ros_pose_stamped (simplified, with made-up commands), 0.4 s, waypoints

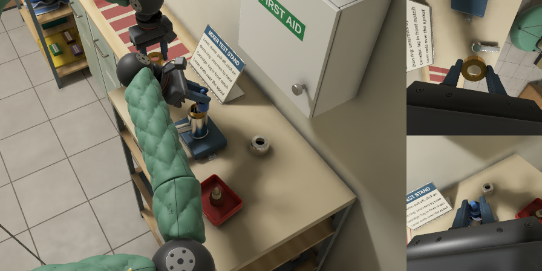R 769 229 209, 81 -1 -59, -1 -100 0, 23. L 663 398 206, 0 0 -100, -95 -30 0, 48. Base. Camera 605 -571 1090, 12 60 -79, 98 -21 -1
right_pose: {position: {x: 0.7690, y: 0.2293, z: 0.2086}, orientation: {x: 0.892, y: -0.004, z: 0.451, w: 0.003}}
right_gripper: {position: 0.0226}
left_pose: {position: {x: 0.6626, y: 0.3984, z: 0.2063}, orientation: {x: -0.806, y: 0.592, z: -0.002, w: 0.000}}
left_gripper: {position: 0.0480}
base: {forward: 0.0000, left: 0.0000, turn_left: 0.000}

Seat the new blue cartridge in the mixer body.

right_pose: {position: {x: 0.7569, y: 0.2492, z: 0.1993}, orientation: {x: 0.892, y: -0.030, z: 0.451, w: 0.018}}
right_gripper: {position: 0.0002}
left_pose: {position: {x: 0.6621, y: 0.3974, z: 0.2057}, orientation: {x: -0.806, y: 0.592, z: -0.003, w: 0.000}}
left_gripper: {position: 0.0382}
base: {forward: -0.0001, left: 0.0001, turn_left: 0.000}
